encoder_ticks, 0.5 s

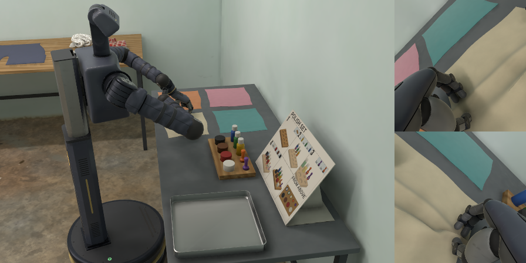R joints 56 21 -93 118 19 -102 104, 418 -22 14, 0 0 -100, 98 -20 0, 11, tips 17 41 119, 23 70 124, 6 65 122, -10 40 61, -21 39 55. L joints 60 57 -90 118 33 -50 56, 477 171 14, 0 -1 -100, -92 40 0, 25, tips 16 -31 122, 23 -71 124, 6 -70 124, -10 -40 63, -21 -39 57. Torso joints 668. Base. Camera -226 -1709 1070, 33 80 -50, 92 -39 -1
2688,2291,990,3385,2264,891,3229,11,17,41,119,23,70,124,6,65,122,-10,40,61,-21,39,55,2736,2695,1022,3391,2420,1474,2681,25,16,-31,122,23,-71,124,6,-70,124,-10,-40,63,-21,-39,57,668,0,0,2048

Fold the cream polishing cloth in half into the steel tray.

2688,2291,991,3386,2265,891,3229,7,16,40,122,23,61,124,6,61,124,-10,40,58,-21,40,52,2736,2694,1023,3390,2421,1474,2681,53,15,-11,125,24,-79,125,7,-81,125,-10,-40,66,-21,-39,59,668,0,0,2048
